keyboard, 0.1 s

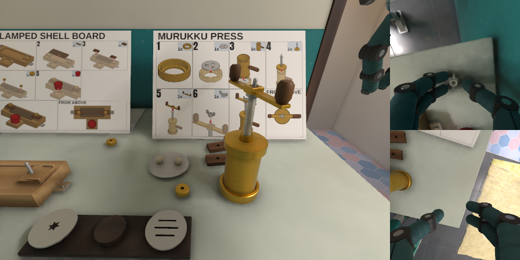R 281 67 272, 0 100 0, 95 0 31, 34, tips 0 -26 145, 12 25 147, -12 25 146. L -584 250 166, 0 100 1, -97 0 26, 20, tips 0 19 145, 12 -18 146, -12 -18 147. Base. Head 1 29. Camera 267, 0 48 88, 100 0 0

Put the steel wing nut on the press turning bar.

R> x1 L> x5 thumb 0 -5 -1 index 0 4 -1 middle 0 5 0
